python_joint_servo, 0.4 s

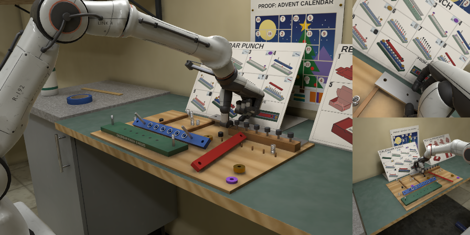R joints 10 29 82 8 38 -30, 795 -70 879, 2 7 -100, 100 -1 2, 20, tips 24 39 154, 24 96 156, 9 64 90, -14 60 80, -31 59 72. Torso joints 363. Base. Camera -57 -750 1229, 63 72 -28, 74 -67 -5
arm.servo_j([0.182, 0.507, 1.423, 0.135, 0.669, -0.524])
arm.gripper.move(0.020)
arm.move_thumb(0.024, 0.039, 0.154)
arm.move_index(0.024, 0.096, 0.156)
arm.move_middle(0.009, 0.064, 0.090)
arm.move_ring(-0.014, 0.060, 0.080)
arm.move_little(-0.031, 0.059, 0.072)
torso.move(0.363)
base.move(0.000, 0.000, 0.000)

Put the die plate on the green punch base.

arm.servo_j([0.118, 0.483, 1.458, 0.103, 0.634, -0.436])
arm.gripper.move(0.015)
arm.move_thumb(0.024, 0.041, 0.154)
arm.move_index(0.024, 0.093, 0.155)
arm.move_middle(0.009, 0.062, 0.097)
arm.move_ring(-0.014, 0.059, 0.086)
arm.move_little(-0.030, 0.058, 0.078)
